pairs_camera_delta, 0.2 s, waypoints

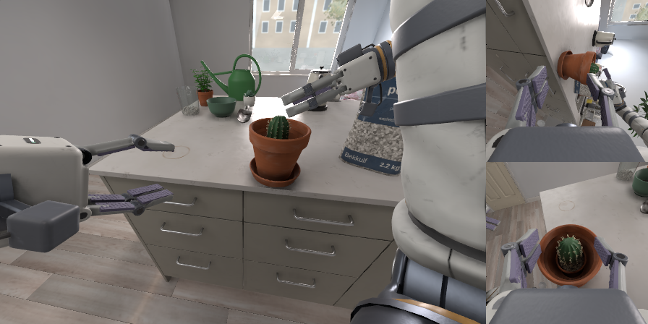R 117 -137 373, -81 24 53, 40 -42 81, 89. L -131 14 252, 50 -7 86, 23 -95 -21, 65. Camera 1216, 0 -83 -56

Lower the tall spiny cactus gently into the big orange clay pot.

R: position x=+26 y=-18 z=-23 rotation rx=+0.0 ry=-0.1 rz=+0.1 grip=+29 | L: position x=+0 y=+0 z=-1
